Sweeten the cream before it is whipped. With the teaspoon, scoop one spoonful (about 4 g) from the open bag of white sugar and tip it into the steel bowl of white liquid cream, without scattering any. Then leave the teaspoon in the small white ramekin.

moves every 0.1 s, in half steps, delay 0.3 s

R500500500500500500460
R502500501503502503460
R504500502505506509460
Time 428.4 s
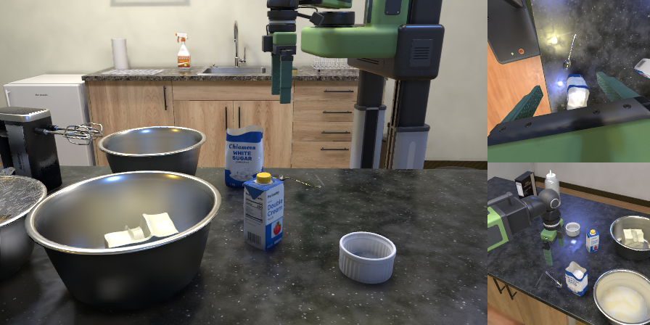C519 R522543496500600500509500400110e532476519

R507496505512514523460
R512488507521524538460
R516474507524534554462
R523454503525540568500
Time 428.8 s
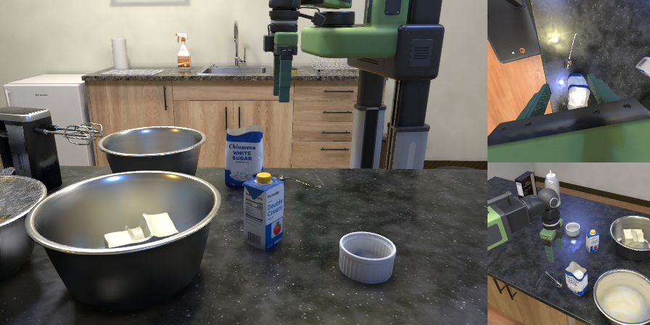C519 R523543497495600503506503400061e535476518

R528432497522542578500
R533410489517540584500
R538396479511534584500
R543390471506528581500
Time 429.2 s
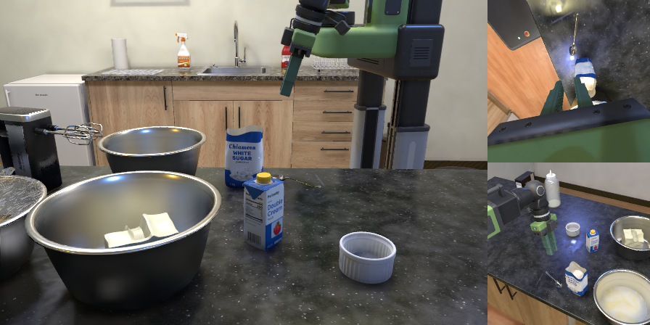C519 R526537498465591520482515403023e555476508

R541400472501522566500
R534422478500514550500
R520450485500508530500
hold
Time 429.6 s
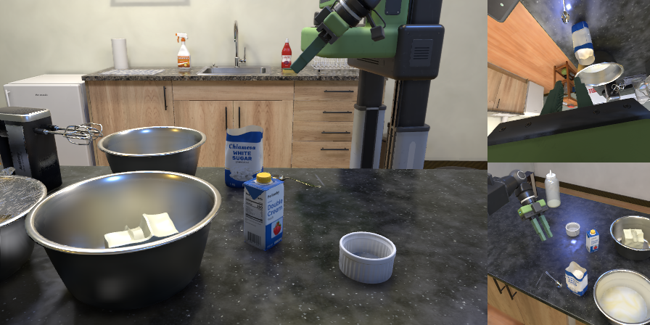C519 R532521494433567533460506408023e577476497

R503488497
hold
hold
hold
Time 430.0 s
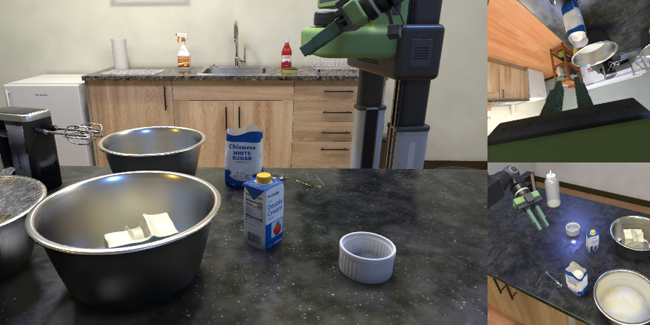C519 R535514492426558535457500410023e584476493

hold
R498504499
R498512499e498512499
R498522499e498524499
R500534500e501536498
R500544500e500544500
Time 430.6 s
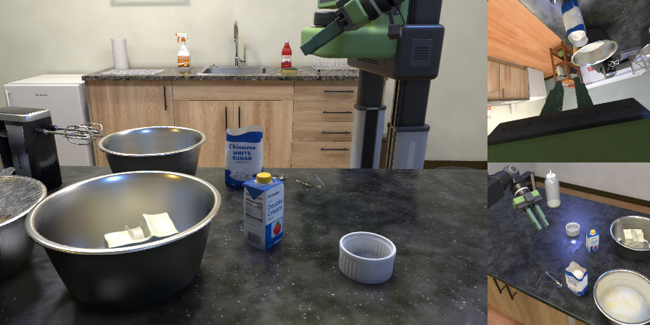C519 R535515492426558535457500410023e584476493

R500554500e500550500
R499562502e497556501
R500572500e495558502
R500570500e495560502
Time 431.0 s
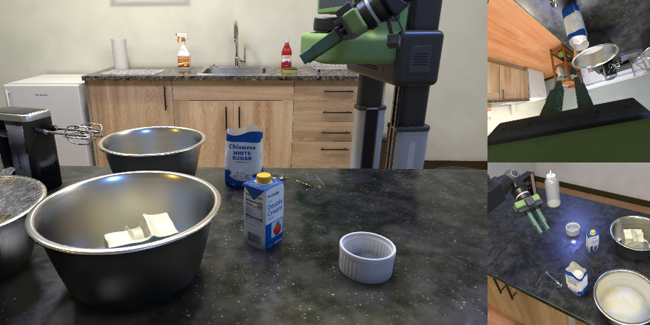C519 R535521492426558535457500410023e584482493

R500568500e497560501
R500564500e498560499
R500566500e498560499
R500566500e498560499
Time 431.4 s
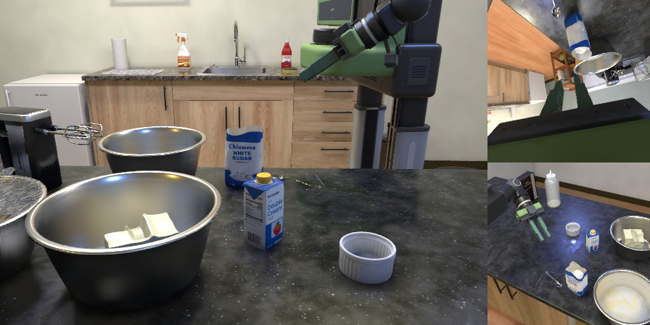C519 R535532492427559535457500410023e583492493

R500564500e498560499
R500564500e498560499
R500564500e498560499
R500564500e498560499
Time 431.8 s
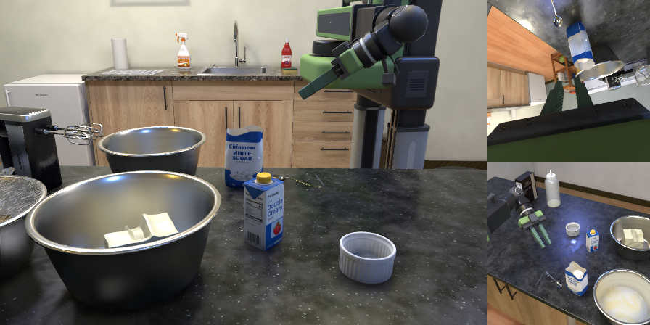C519 R535542492427559535457500410023e583502493

R500564500e498560499
R500566500e498560499
R500566500e498560499
R500564500e498560499
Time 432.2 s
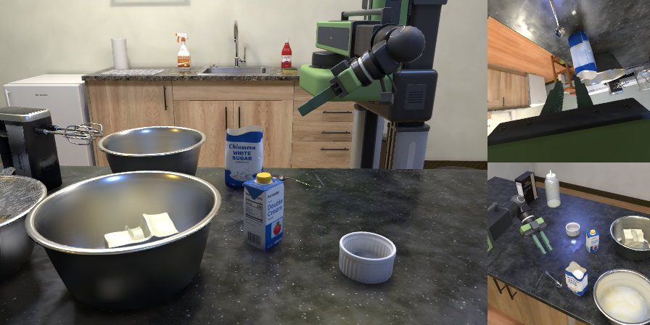C519 R535552492427559535457500410023e583512493

R498564499e498560499
R500562500e500560500
R500564500e498560499
R499564502e500560500
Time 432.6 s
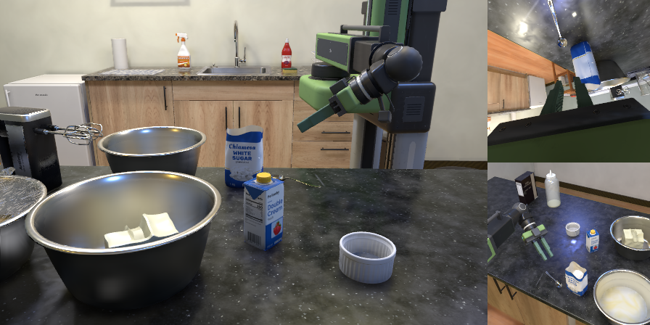C519 R535562492427559535457500410023e583522493

R499564502e497560501
R500564500e498560499
R500564500e499560497
R500564500e498560499
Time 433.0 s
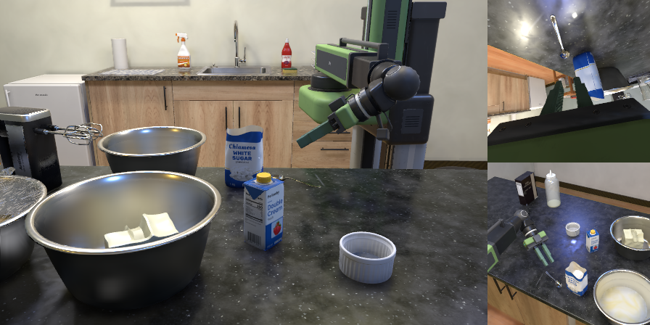C519 R535572492427559535457500410023e583532493

R500564500e498560499
R498560499e501560498
R498554499e503560497
R500544500e503550497
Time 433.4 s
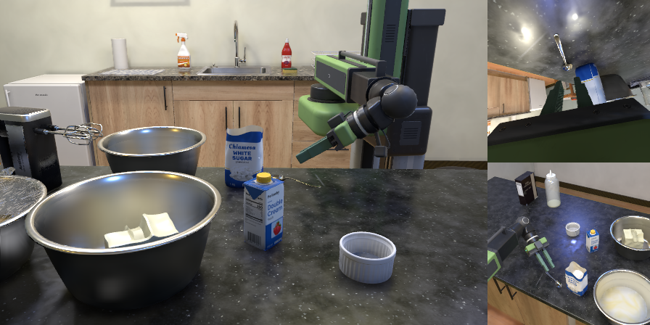C519 R535582492427559535457500410023e583542493

R500532500e503538497
R500520500e501522498
hold
hold
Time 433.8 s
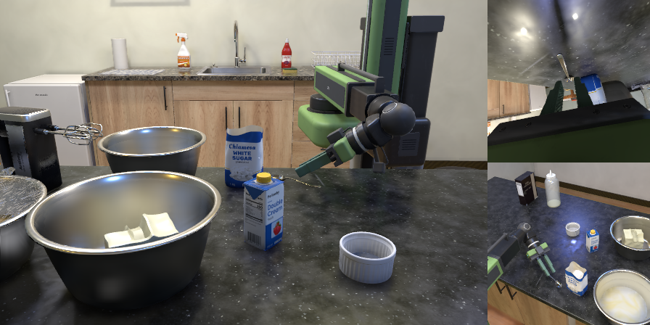C519 R535590492426558535457500410023e584551493

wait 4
R500504500
R500506500
R500508500e501510498
R500508500e501512498
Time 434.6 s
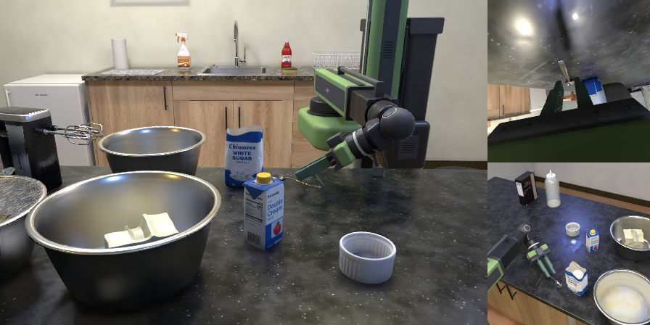C519 R535591492426558535457500410023e584552493

R500510500e501514498
R500512500e501514498
R500512500e500514500
R500512500e500514500
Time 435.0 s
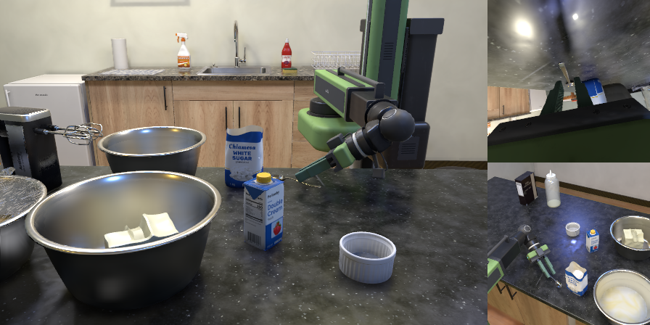C519 R535592492426558535457500410023e584554493

R500512500e500514500
R498512499e500514500
R497510501e498512499
R497510501e500510500
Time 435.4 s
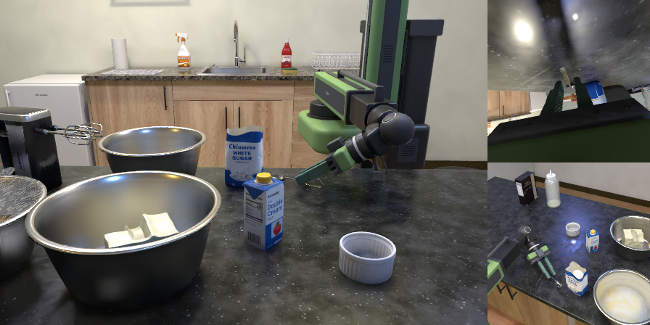C519 R535594492426558535457500410023e584556493

R500500500e499498502
hold
hold
hold
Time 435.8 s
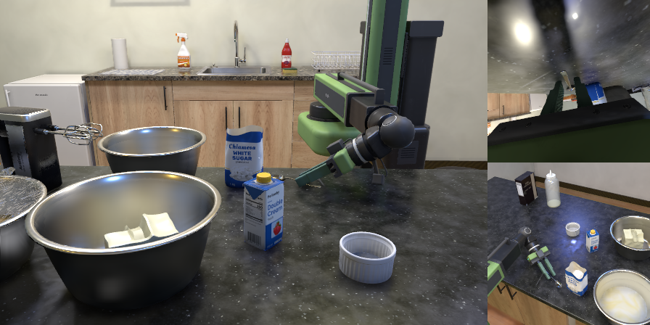C519 R535595492426557536457500410023e584557493

hold
R498500499500500500477
hold
hold
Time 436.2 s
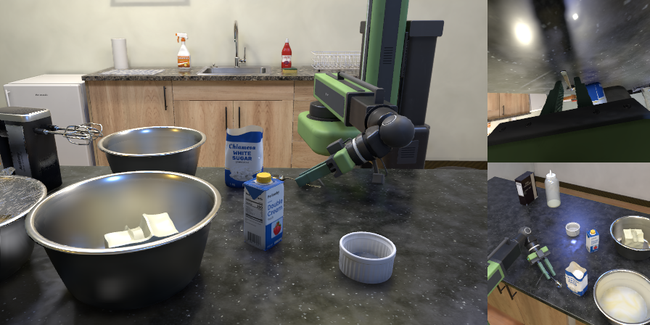C519 R535595492426557535457500410023e584556493

R500500500
hold
hold
R500498500
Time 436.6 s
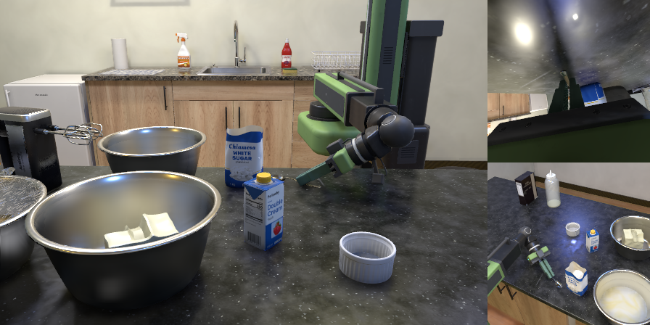C519 R535595492426558535457500410006e584556493

R500492500e500492500
R500482500e500482500
R500468500e500468500
R500456500e500456500
R500444500e500448500
R500434500e503444499
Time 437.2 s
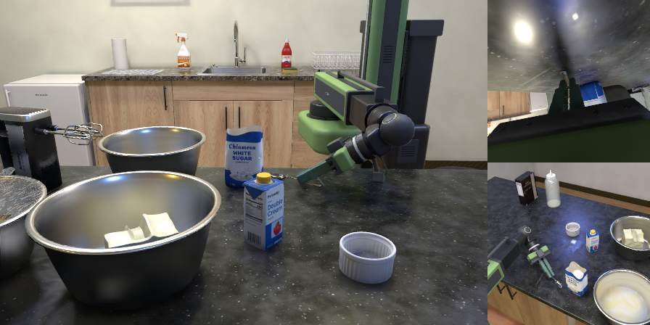C519 R535593492426557535457500410006e584554493

R500428500e505442498
R500428500e503440497
R499430502e503440499
R499434502e500440500
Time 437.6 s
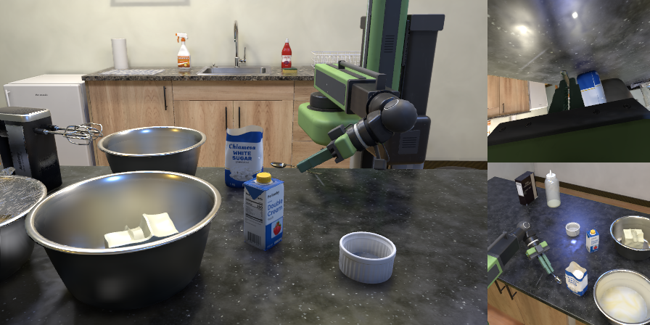C519 R535583492426557536457500410006e584545493

R499436502e500440500
R498436499e500440500
R498436499e501440498
R498432499e501440498
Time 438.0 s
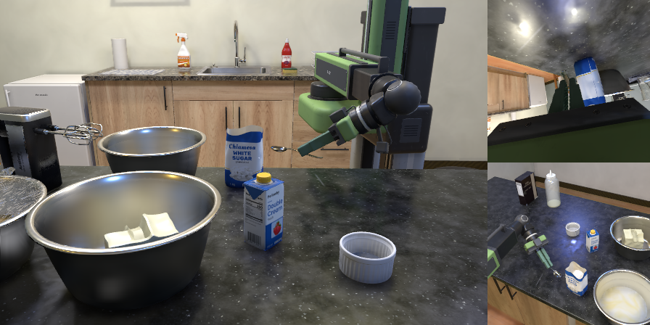C519 R535573492425556536457500410006e584535493

R500432500e503440499
R500434500e503440499
R500436500e500440500
R500434500e500440500
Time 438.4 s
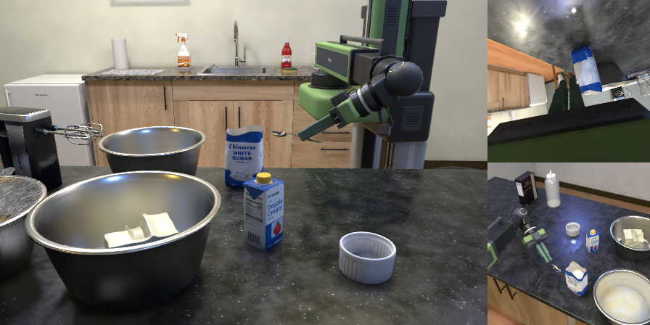C519 R535563492425556536457500410006e584525493

R500436500e500440500
R500434500e500440500
R500436500e500440500
R500436500e500440500
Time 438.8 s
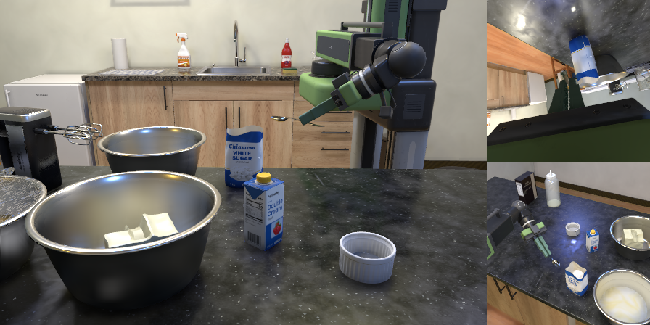C519 R535553492425556536457500410006e584515493

R500434500e500440500
R500436500e500440500
R499444502e497440501
R497454501e497446503
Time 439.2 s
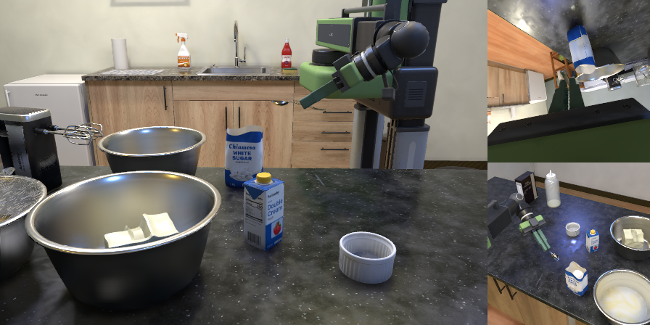C519 R535543492425556536457500410006e584505493

R497466501e497462503
hold
hold
hold
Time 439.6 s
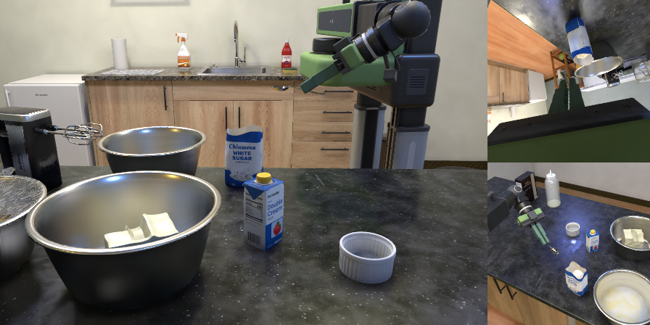C519 R535535492426557536457500410006e584496493

hold
R496500500500496500500
R489502500498490499500
R478506499499480497500
R467512501499468493500
R453520501498458490500
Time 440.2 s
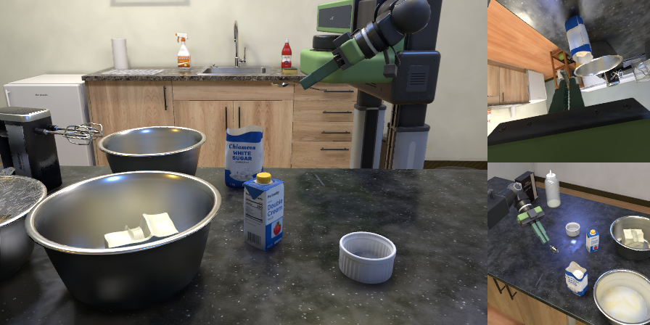C519 R535534492426557535458500409006e584495494

R446526503496452485500
R440532502495450482500
R438538501496452479500
R442540503497456477500
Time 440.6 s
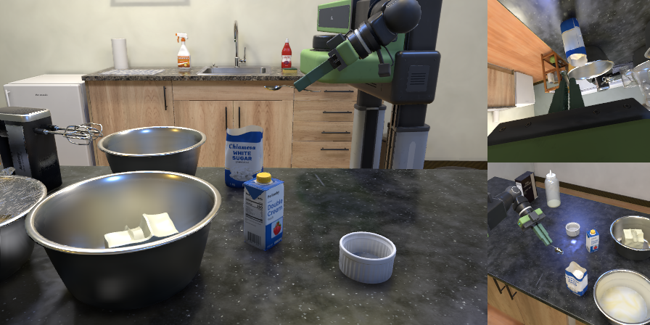C519 R529536492423561521474501403006e579495505

R449538501499462478500
R460530502500470480500
R471522500499480487500
R484512502500488491500
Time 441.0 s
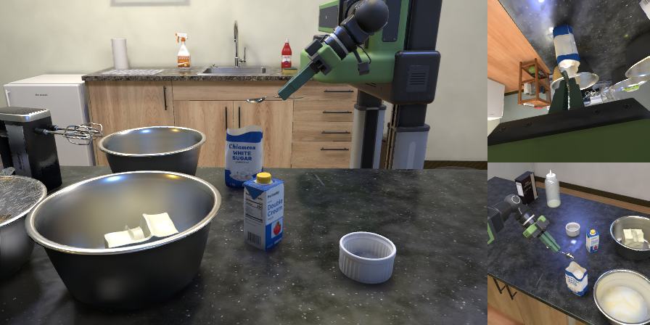C519 R519542492429570500501500400006e568495518

hold
hold
hold
hold
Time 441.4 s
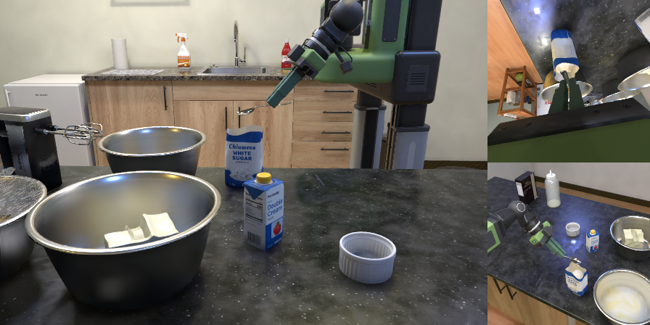C519 R515546492435575492512500401006e562495523

R496506500502500496500
R493514501502498490500
R486530502504496480500
R479542504505494469500
R472550505507492459500
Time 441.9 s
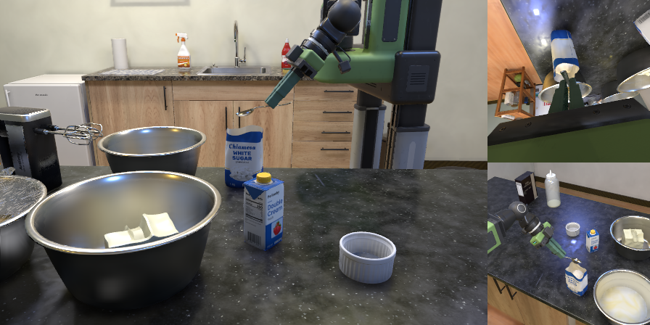C519 R514546492436576492513500401006e561495523

R469552506507490455500
R467550505508490451500
R468544503508490451500
R471538502510492452500
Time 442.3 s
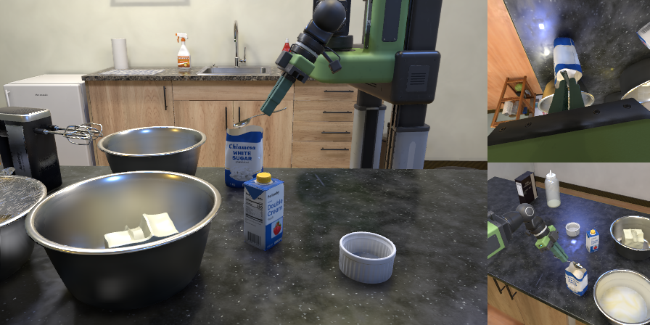C519 R511553493450586492516501401006e549495522

R476528500511492450500
R482520501511492450500
R487512501513492451500
R494504499513494451500
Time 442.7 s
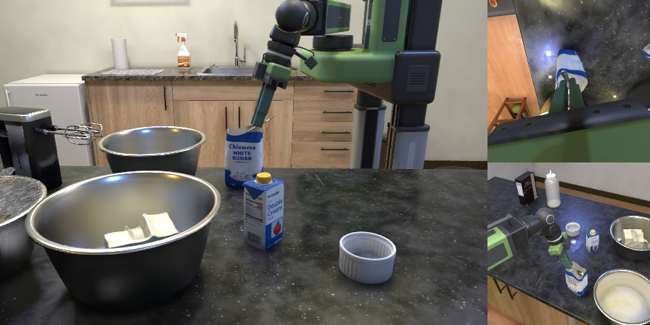C519 R506560494476597495522501402006e530495519

R498496499513496451500
R502488501512496453500
R504482502512498457500
R504482502508498466500
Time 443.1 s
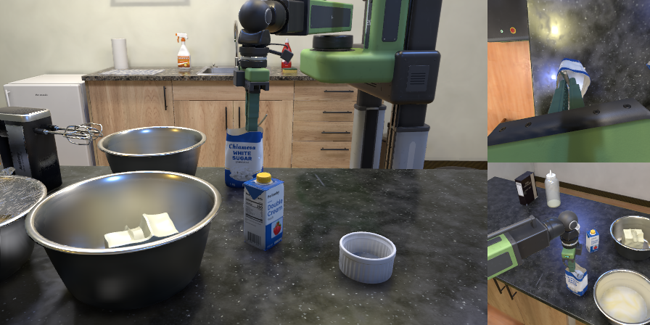C519 R504562494504600502526501403006e512495513

R504484500506498476500
hold
R500494500502500495500
R500498500
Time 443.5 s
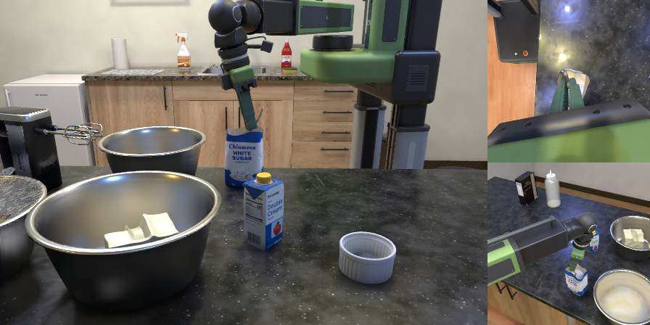C519 R505560494526596508527500404006e500495509

hold
hold
hold
R500510500e500510500
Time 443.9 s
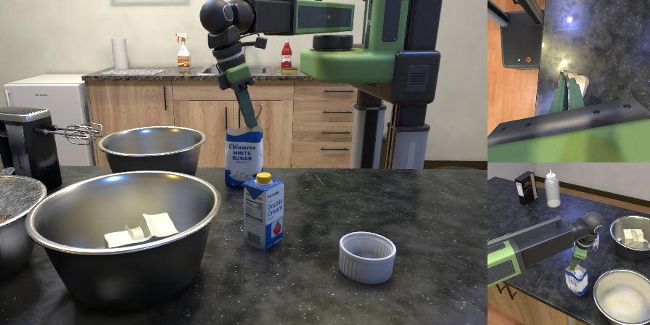C519 R505559494530595509527501404006e499495508

R500526500e499526502
R500546500e501542503
R500562500e505554502
R500570500e505558502
R500568500e505560502
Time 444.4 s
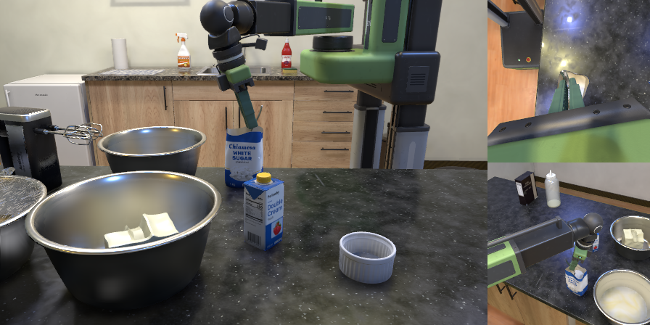C519 R505561494530595509527501404006e499498508

R500560500e497560501
R500544500e494546499
hold
hold
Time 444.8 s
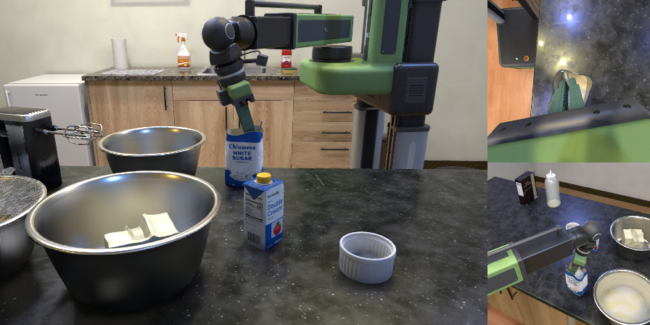C519 R505571494529595509527501404006e500508508

hold
hold
hold
R500500500
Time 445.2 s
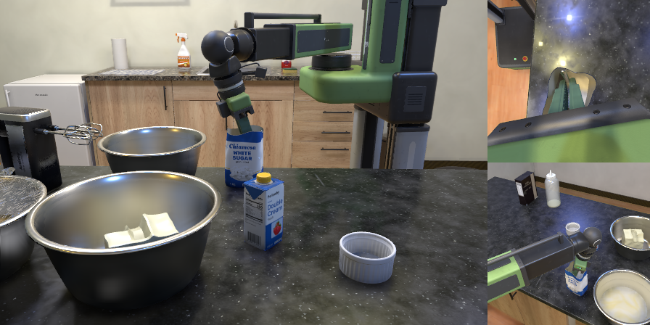C519 R505575494530595509527501404006e499512508

hold
R498502499499500502500
R496504500498500505500
R494508499498500510500
R492510499495500515500
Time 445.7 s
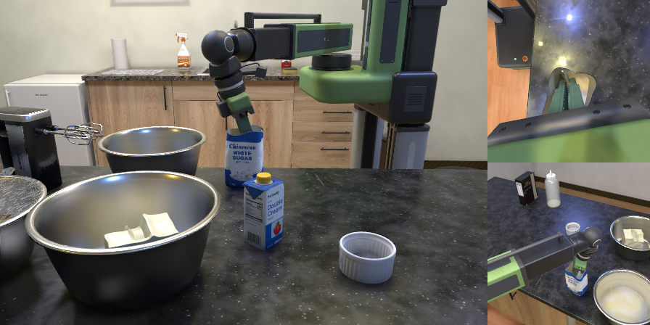C519 R505575494530595509527501404006e499512508

R492512499493500521500
R492512499491500525500
R492512499490500526500
R490510498492500527500
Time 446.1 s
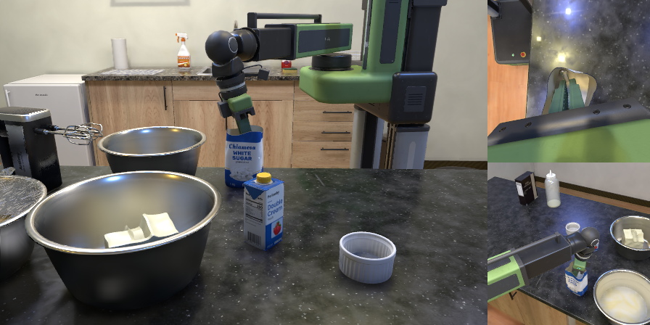C519 R504577494523597507527501404006e502512510

R490506498493500525500
R490504498493500525500
R491502496492500523500
R495500498494500519500
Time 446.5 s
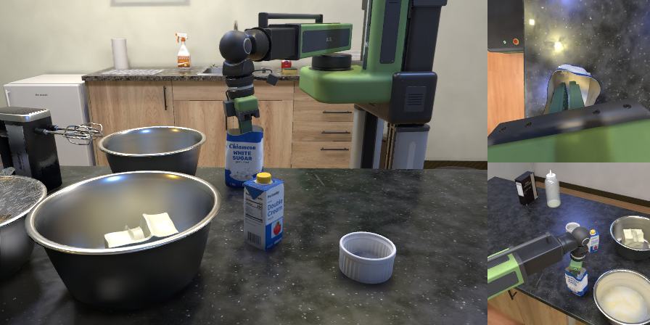C519 R502579493508600503527500404006e510512513

R496498498495500515500
hold
hold
hold
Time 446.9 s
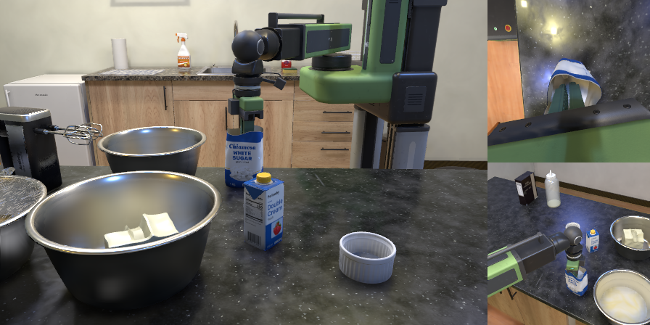C519 R501579493497600499527500404006e516512515

hold
hold
hold
R500490500e498490499
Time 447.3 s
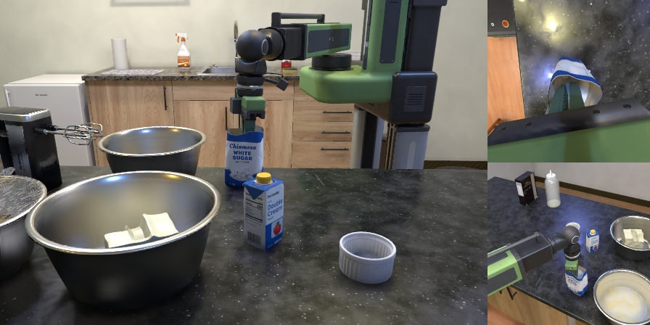C519 R501579493495600498527500404006e517512516

R500474500e498474499
R500454500e498458499
R499438502e500446500
R499432502e500442500
R500434500e500440500
R500444500e498444499
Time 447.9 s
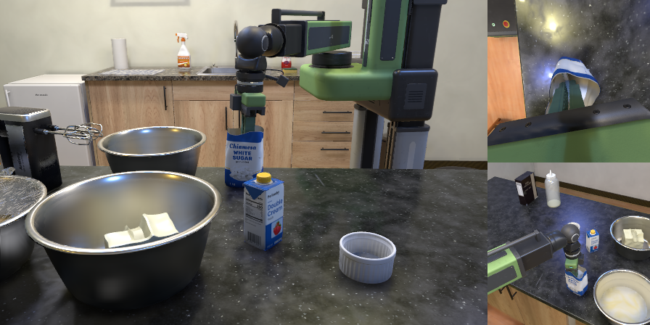C519 R501574493495600498527500404006e517506516

R498462499e496462498
hold
hold
R500500500
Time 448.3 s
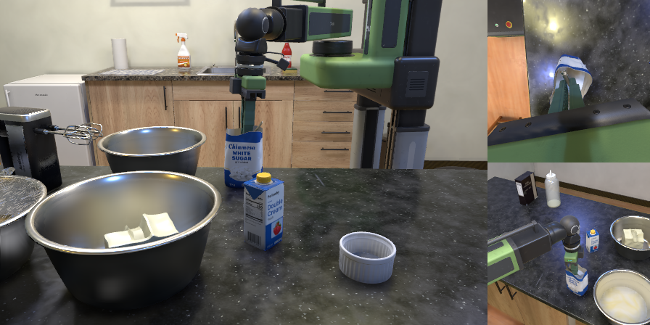C519 R501565493495600498527500404006e517497516

hold
hold
hold
hold
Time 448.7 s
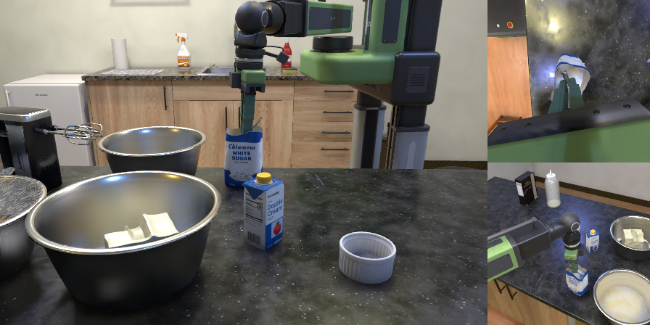C519 R501563493495600498527500404006e517496516

hold
R502500501499500502500
R504498500497500507500
R510496502495502515500
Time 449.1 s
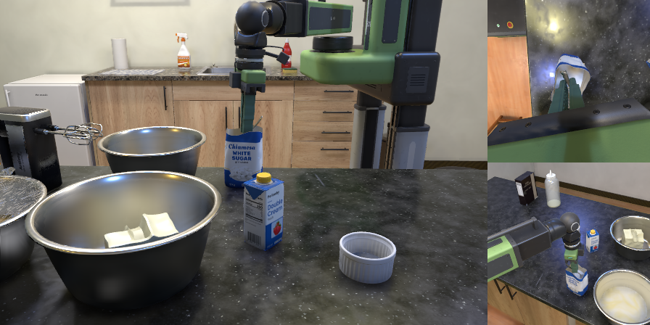C519 R501563493495600498527500404006e517496516

R516494503494504524500
R524488504493506530500
R531484505492506534500
R535478505491508535500
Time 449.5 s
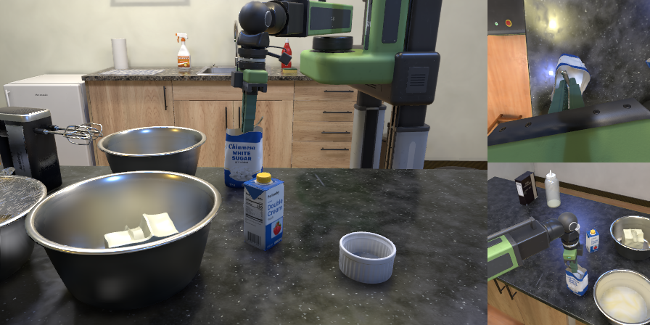C519 R502563493490599497527500404006e522496518

R537474505490508537500
R536470503492510538500
R532466501492510538500
R529460498493512536500
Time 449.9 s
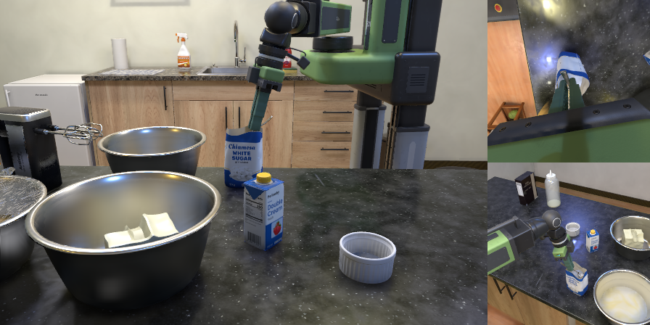C519 R507560494471596493523500403006e538496522

R523458497493512536500
R519456496494512534500
R515458496495510531500
R511466496498508525500
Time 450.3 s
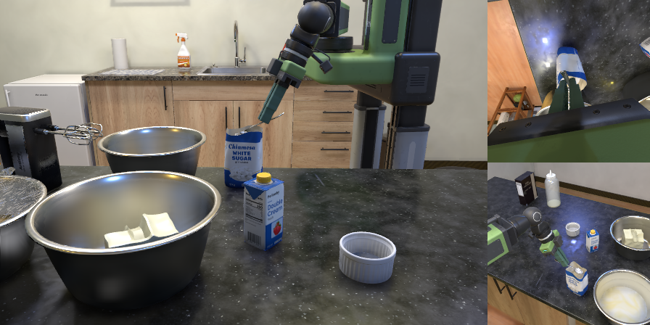C519 R512555494451587492517500401006e553496524

R505474498499506517500
hold
hold
hold
